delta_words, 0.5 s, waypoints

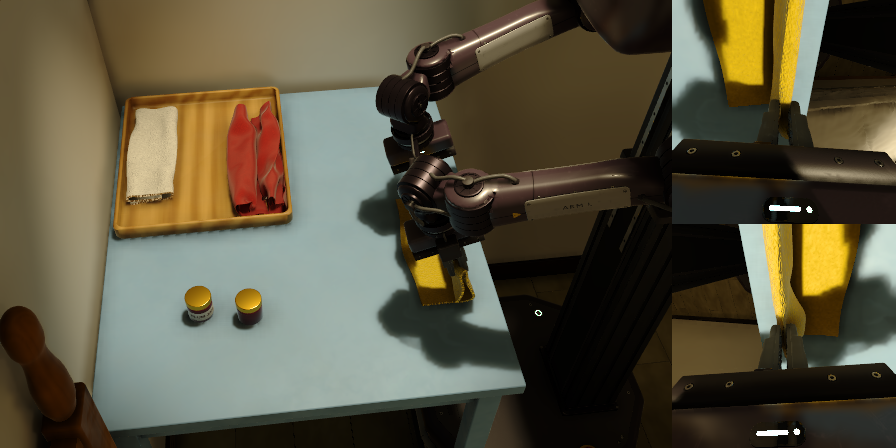R 172 962 939, 32 95 4, -94 33 -11, 5. L 197 966 755, 33 94 4, 94 -33 11, 10. Base. Camera 1039, 0 75 66, 100 0 0

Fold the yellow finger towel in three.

R right 1 up 9 tipright 1 open 1 L right 1 up 9 away 1 tipright 1 close 2 B500500500
